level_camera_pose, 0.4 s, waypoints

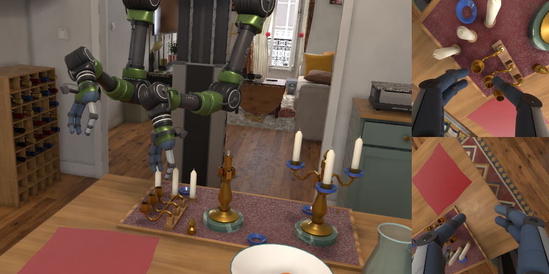R -367 378 1229, -8 94 -33, -73 17 66, 51, tips 0 -35 145, 12 33 146, -12 33 146. L -111 493 1205, -3 100 4, 57 5 -82, 42, tips 0 30 145, 12 -29 146, -12 -30 146. Base. Camera 632, 2 30 96, 100 -6 0
R408595557492594467427517566051t500500500i500500500m500500500 L472623551497600504557505418042t500500500i500500500m500500500 B500500500

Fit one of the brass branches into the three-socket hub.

Ri500499500m500499500 L471630552497600505555506417043
